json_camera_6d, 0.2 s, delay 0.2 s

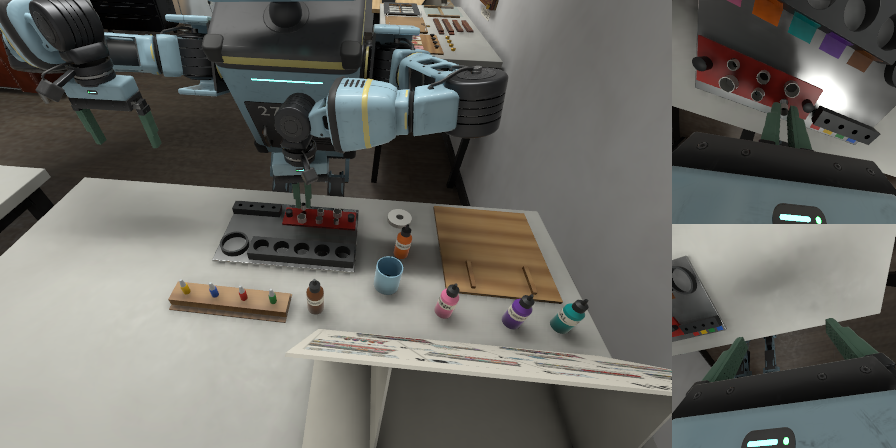R -430 -175 660, -1 70 71, -100 -8 6, 110. L -76 -51 745, -2 71 71, -100 5 -7, 11. Base. Camera 543, 2 -70 -71
{"right": {"position": [-0.430, -0.175, 0.660], "rotation": [-0.096, 0.706, -0.702, -0.995, -0.079, 0.058], "gripper": 0.110}, "left": {"position": [-0.076, -0.051, 0.745], "rotation": [0.083, 0.706, -0.703, -0.996, 0.047, -0.070], "gripper": 0.011}, "base": [0.000, 0.000, 0.000]}

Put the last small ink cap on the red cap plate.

{"right": {"position": [-0.430, -0.175, 0.660], "rotation": [-0.096, 0.706, -0.702, -0.995, -0.078, 0.058], "gripper": 0.110}, "left": {"position": [-0.077, -0.049, 0.748], "rotation": [0.082, 0.706, -0.703, -0.996, 0.046, -0.070], "gripper": 0.000}, "base": [0.000, 0.000, 0.000]}
